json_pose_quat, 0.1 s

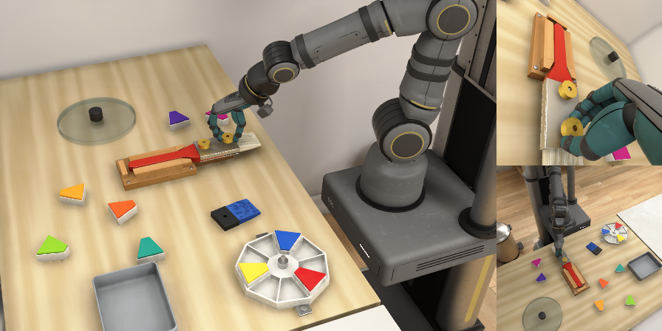R 378 -151 49, -1 -1 -100, 80 -60 0, 18, tips 11 24 104, 17 55 105, 4 55 104. Base. Camera 716 878 843, -27 -73 -63, -94 35 0
{"arm": {"position": [0.378, -0.151, 0.049], "rotation": [0.000, 0.893, 0.450, -0.005], "gripper": 0.018, "thumb": [0.011, 0.024, 0.104], "index": [0.017, 0.055, 0.105], "middle": [0.004, 0.055, 0.104]}, "base": [0.000, 0.000, 0.000]}

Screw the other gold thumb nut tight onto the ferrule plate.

{"arm": {"position": [0.380, -0.150, 0.048], "rotation": [0.003, 0.970, 0.242, -0.002], "gripper": 0.003, "thumb": [0.015, 0.038, 0.100], "index": [0.017, 0.044, 0.101], "middle": [0.004, 0.052, 0.103]}}
